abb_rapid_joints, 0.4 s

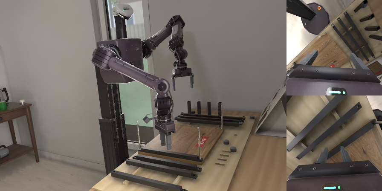R joints 94 53 -125 85 -59 6 67, 495 -354 90, -1 1 -100, -83 56 1, 42. L joints 130 27 -128 121 -57 22 132, 406 112 272, 0 0 -100, 71 70 0, 110. Torso joints 859. Base. Camera 986 -1300 564, -52 83 -21, 85 51 -9
T_ROB_R: MoveAbsJ [94.1,52.6,-124.9,84.8,-58.6,5.6,66.9], vmax, fine, tool0;
T_ROB_R: g_MoveTo 41.7;
T_ROB_L: MoveAbsJ [130.2,27.3,-128.4,120.5,-57.2,21.7,132.2], vmax, fine, tool0;
T_ROB_L: g_MoveTo 110.0;
Set_torso [859.0];
Set_base [0.0,0.0,0.0];

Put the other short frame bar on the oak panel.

T_ROB_R: MoveAbsJ [94.8,53.4,-125.0,82.9,-59.5,6.7,25.7], vmax, fine, tool0;
Set_base [-0.1,0.1,0.0];
